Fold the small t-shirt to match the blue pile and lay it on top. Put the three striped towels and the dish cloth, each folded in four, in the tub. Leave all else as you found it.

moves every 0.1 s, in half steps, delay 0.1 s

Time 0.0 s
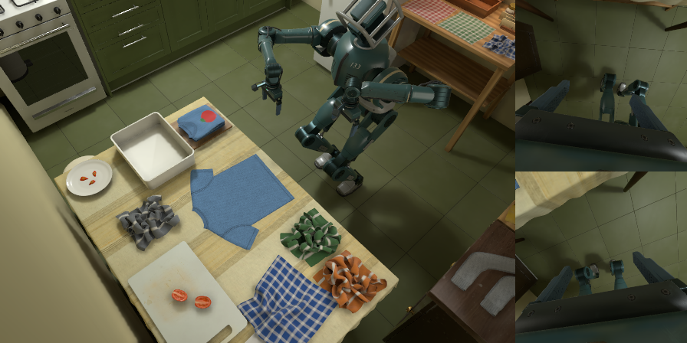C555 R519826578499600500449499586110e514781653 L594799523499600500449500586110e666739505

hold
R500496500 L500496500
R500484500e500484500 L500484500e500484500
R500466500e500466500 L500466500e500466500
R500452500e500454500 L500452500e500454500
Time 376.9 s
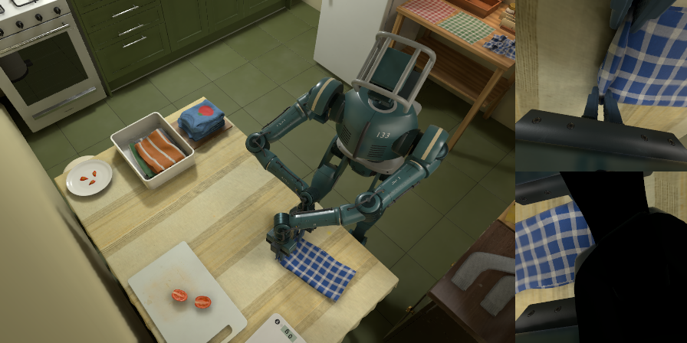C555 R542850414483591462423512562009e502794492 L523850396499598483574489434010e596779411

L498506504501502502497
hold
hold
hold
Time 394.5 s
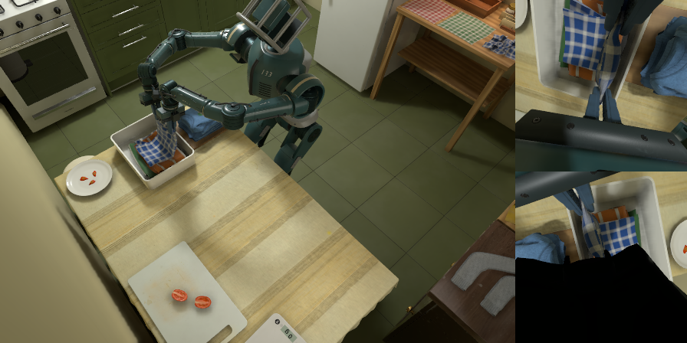C555 R392810542509592463423483439008e409772633 L408809525488598486575518563007e479754493

R465516480499506506500 L462516479501502507500
R460522476499506506500 L457522476502504509500
R460528476499506506500 L458528475501504507500
R461532478499506506500 L460532476499504508500
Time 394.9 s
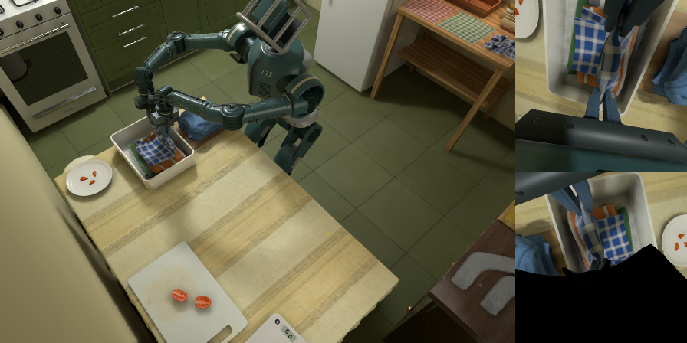C555 R384814538503592462421479442008e409773629 L400812520482598487575522562007e478757495

R464534478497506505500 L462534479499504508500
R466538478497506505500 L461536478501504507500
R468540480498506504500 L463538481501504504500
R468540480 L465540483499504506500
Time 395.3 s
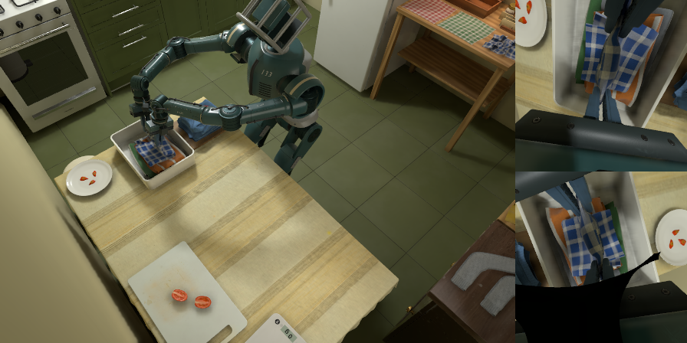C555 R377820534499592460420475445008e409776624 L393819516477597487576526560007e477762500

R473536483498504501500 L472536485
R483534488 L480534488500502503500
R489528493498502501500 L488526495
R493520495 L495520497
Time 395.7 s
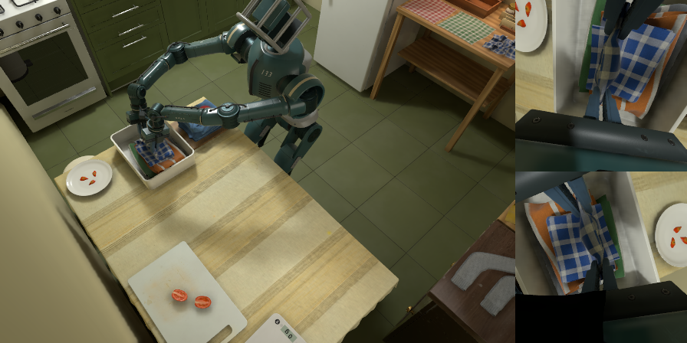C555 R372829530497591460419474447008e409779618 L386828513475596488576528559007e474768508

R499510498 L497510497
hold
R500500500498502501500 L500500500498502501500
hold
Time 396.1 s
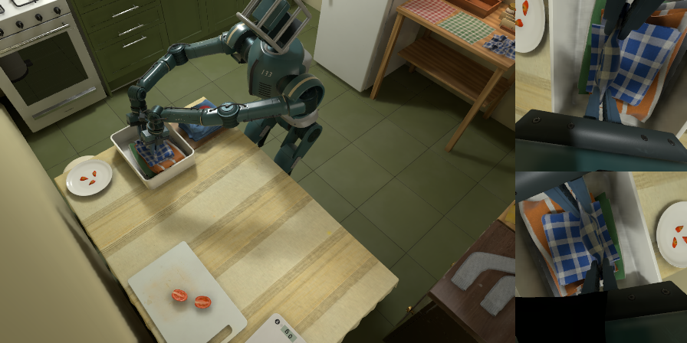C555 R371831530497591459419474448008e410781618 L386830512475596488576528559007e474770510

hold
hold
R503504503e498494504 L503504503
R507510505 L505508506
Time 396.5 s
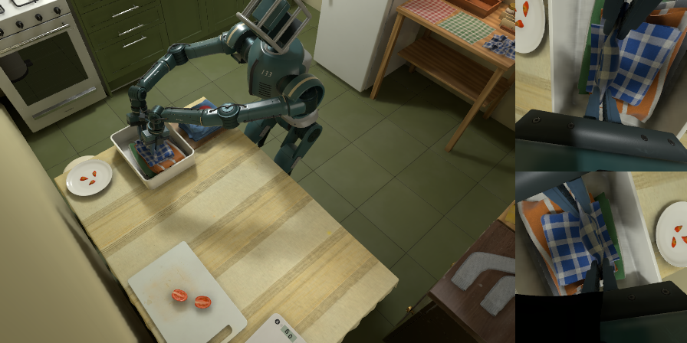C555 R371831530496591459419473448008e410781618 L386830512474596487576528558007e474770509

R505510506 L507510505
R504508505 L505508503
R504504502 L503506503
hold
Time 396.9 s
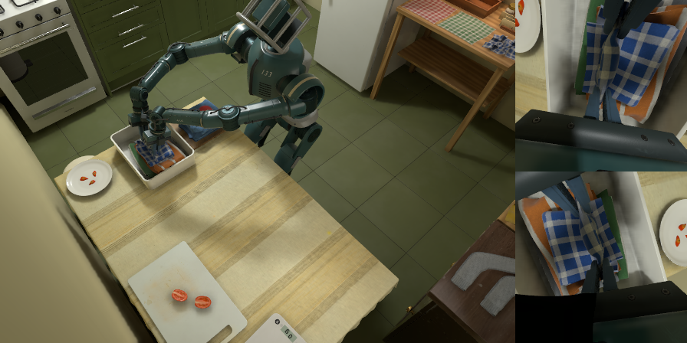C555 R372833531496591459419473448008e410781620 L387832513474596487576528558007e475770507

R500500500
hold
R499500498500500500536 L500500500500500500537
L499500498
R499500498 L497500497
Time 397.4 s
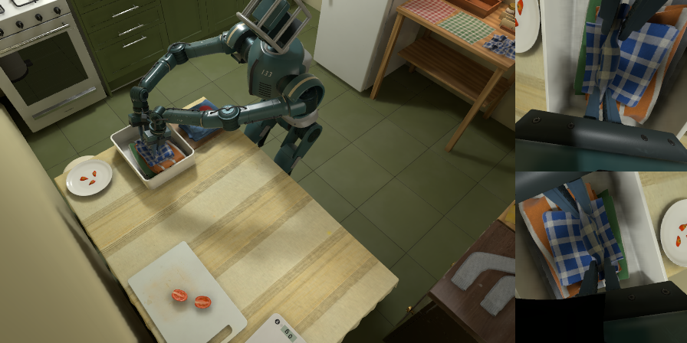C555 R372833531496591459419473448017e410781620 L387832513474596487576528558014e475771507

R495500497 L496500498
R493500495 L495500497
R494500492 L492500494
R492498494 L491498492
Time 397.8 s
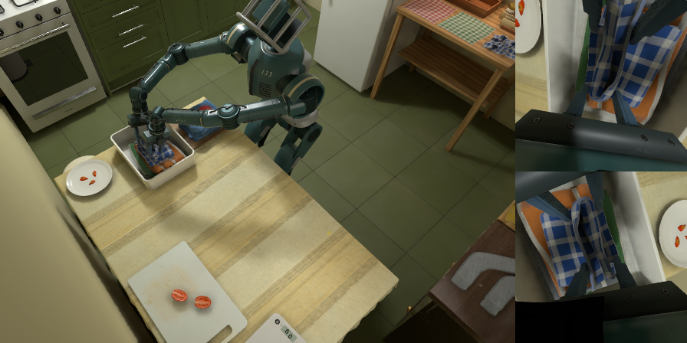C555 R372833530496591459419473448044e410781619 L386832513474596487576528558044e474771509

R492496494 L492494494
R492490494 L492490494
R495480494 L493480495
R497470497 L497470497
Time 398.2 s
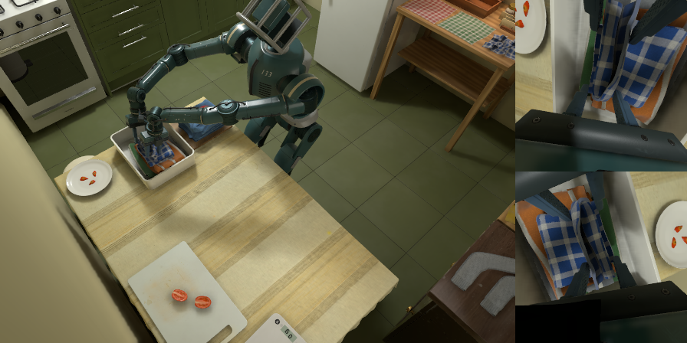C555 R370832529496591459419473448044e410780616 L385831511474596487576528558044e474771515

R497458500 L500458497
R498446501 L500446497
R498434501 L498434501
R498424501 L500424500
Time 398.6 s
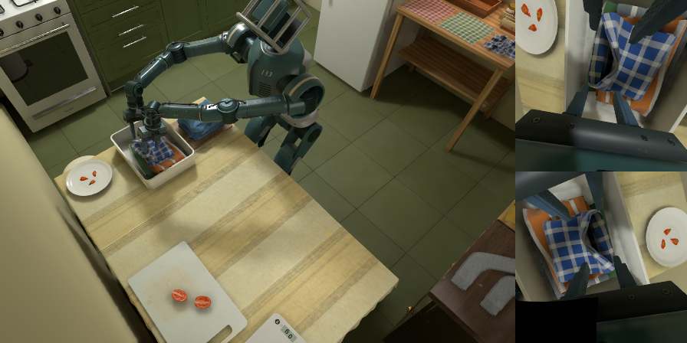C555 R369824528496591459419473448044e409777616 L384823511474596487576529558044e473766512

R498418501 L500418500
R500420503 L500420497
R501440502e497466500 L501440502
R500462500 L500462500
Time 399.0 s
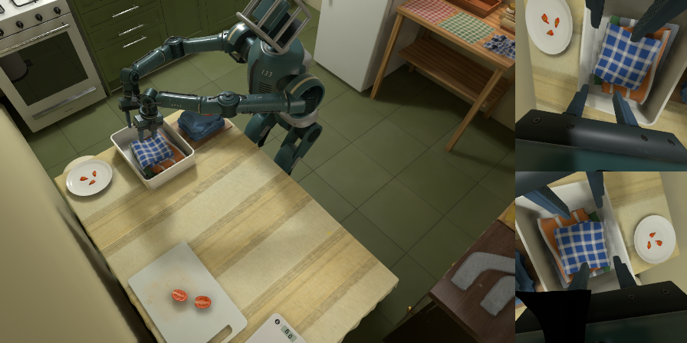C555 R369805529496591459419473449044e408770616 L384804511474596487576529558044e473758513

R499484498 L500484500
L498494501
R500500500
hold
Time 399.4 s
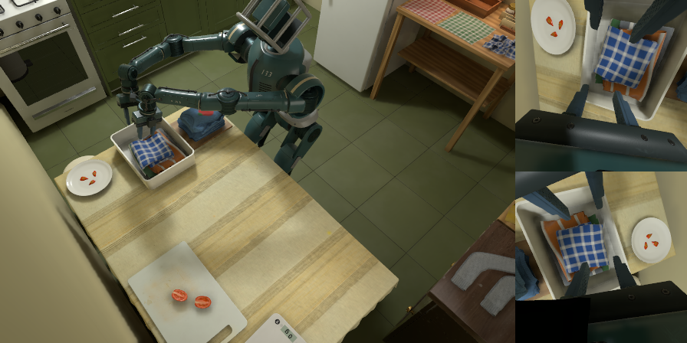C555 R369802528496591459419473448044e408767615 L384801511474596487576528558044e473755514

hold
hold
R509496511503498500540 L514498501503500500540
R519492523503498500540 L529494504504500499540e523486408
R527486532503500497540 L547490503507500499540e529480400
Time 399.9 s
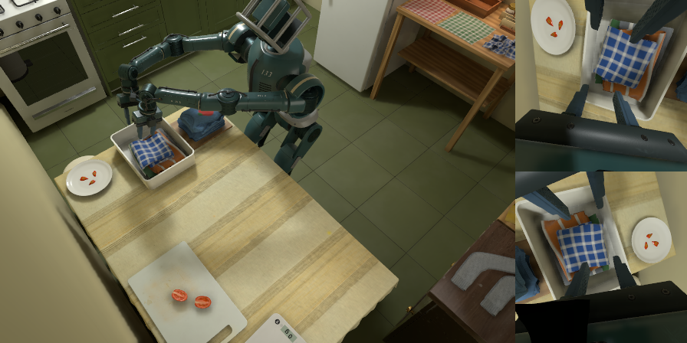C555 R370802530496591459419473448045e408767616 L385800511474596488576528558049e474755511

R534484544505500496540 L563486513509500498540
R540480555505498496540 L575482515509500498540
R547478560505496496538 L581478516510500499533
R548478561506496495500 L584478516512500498500
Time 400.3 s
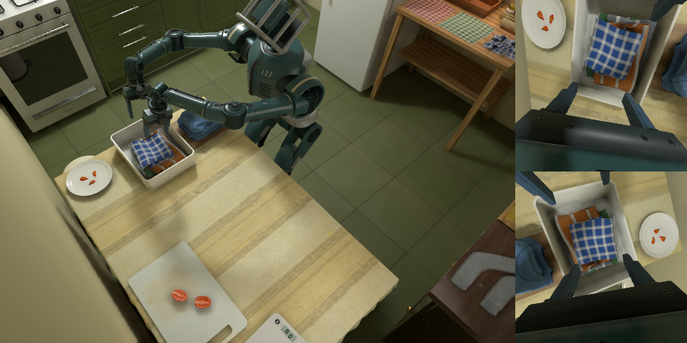C555 R376799537498592462419476447077e408766626 L395798513474596492577525559081e481751490

R548478561506498495500 L585478515512500498500e549486433
R548478561507498496500 L585476515512502498500e551484439
R550476563507498496500 L587476516512502498500
R550476563506498495500 L585474518512500498500
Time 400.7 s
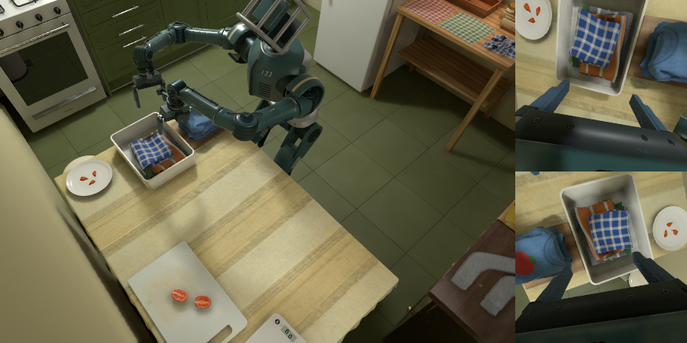C555 R387793551501594466419481444110e410765638 L415792516474597500577520561110e492749475

R550478563506498495500 L585474518512500498500
R548478561506496495500e517484551 L582476517512502498500
R542480554506496495500 L574478514510502497500
R534484544505498496500 L561482511509500498500
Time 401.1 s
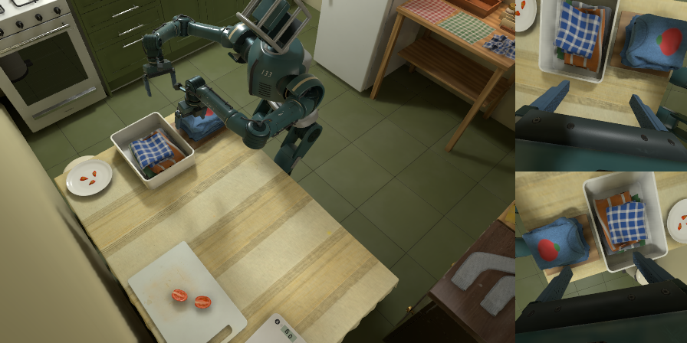C555 R398788565504595470420485442110e414763649 L434788520475596508578515561110e502748465

R527488532505500496500 L545486510506500498500
R519490523 L532490507504500499500
R509496511502498499500
hold
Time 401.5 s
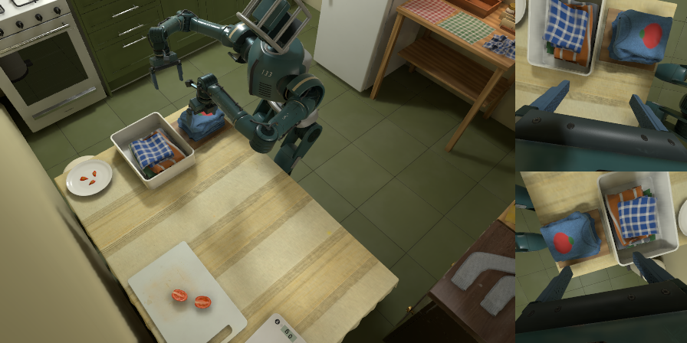C555 R404786572507596472420489441110e417761655 L444784522476596512578512562110e508748461

R500500500 L498500501
hold
hold
hold
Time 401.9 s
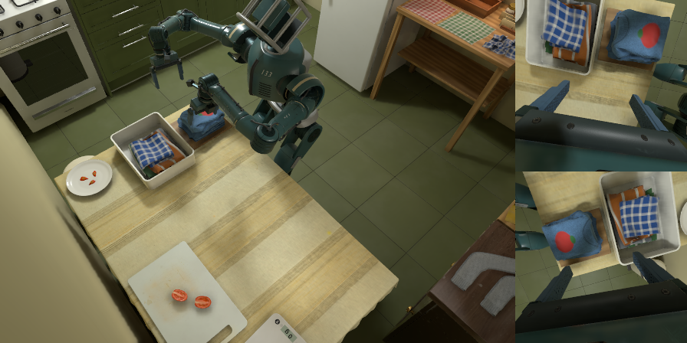C555 R405785573507596473420489441110e417761655 L445784522476596513578511562110e508748461

hold
hold
hold
hold
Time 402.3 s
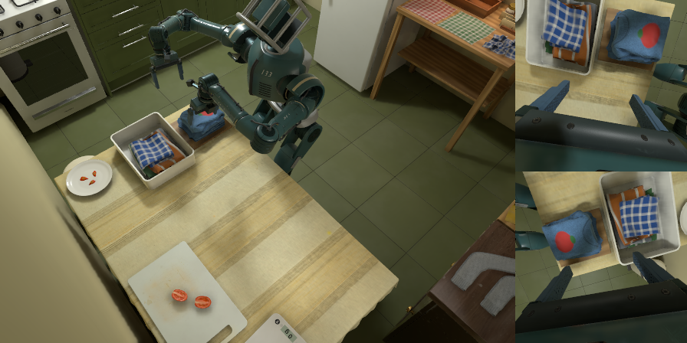C555 R405785573507596473420489441110e417761655 L445784522476596513578511562110e508748461

hold
hold
hold
hold
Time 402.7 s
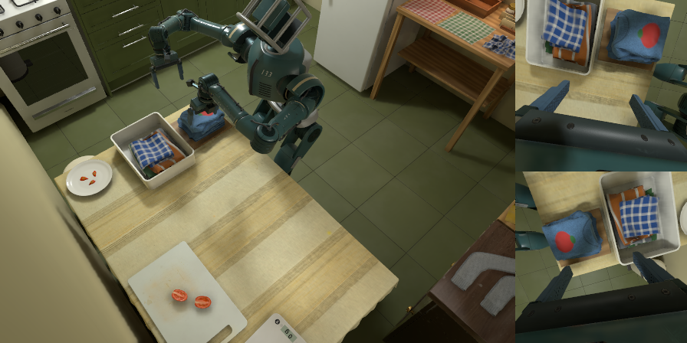C555 R405785573507596473420489441110e417761655 L445784522476596513578511562110e508748461

done
